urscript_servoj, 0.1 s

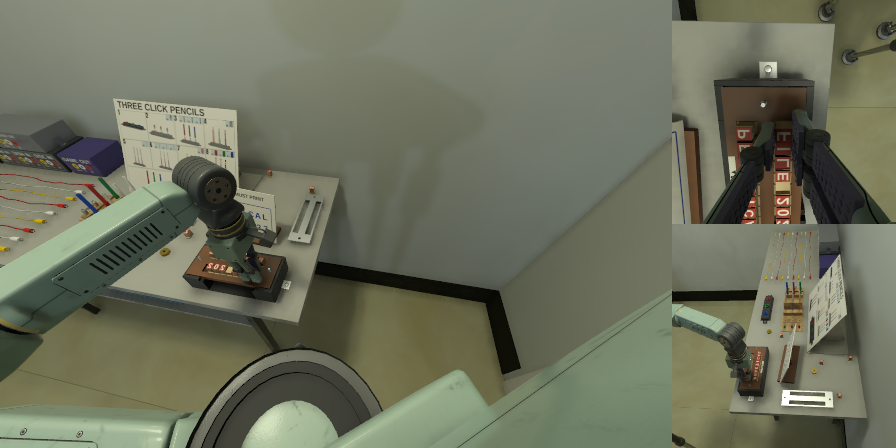R joints -72 96 79 132 75 94 64, 562 27 866, -6 -3 -100, -82 57 3, 15. Torso joints 617. Base. Camera 227 -32 1344, 61 -27 -75, -41 -91 0
servoj([-1.2556, 1.6779, 1.3869, 2.2954, 1.3051, 1.6387, 1.1103])
rq_move(223)
set_torso([0.617])
set_base([0.000, 0.000, 0.0000])

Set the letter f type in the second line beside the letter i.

servoj([-1.2505, 1.6775, 1.3914, 2.2870, 1.3099, 1.6379, 1.1135])
rq_move(255)
set_base([0.000, 0.000, -0.0001])
